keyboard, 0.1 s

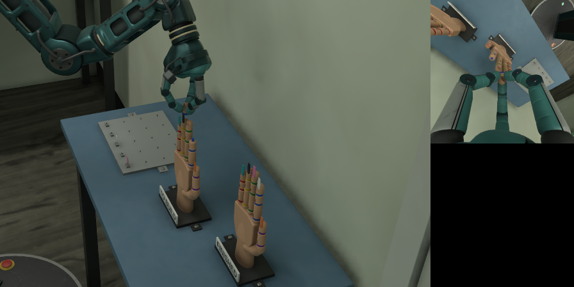R -26 789 1236, -1 100 0, -62 -1 78, 8, tips 0 -12 151, 11 6 151, -10 6 151. Base. Camera 1088, 3 58 81, 100 -5 0

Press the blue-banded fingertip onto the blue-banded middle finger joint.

> d4 f7 s7 z42
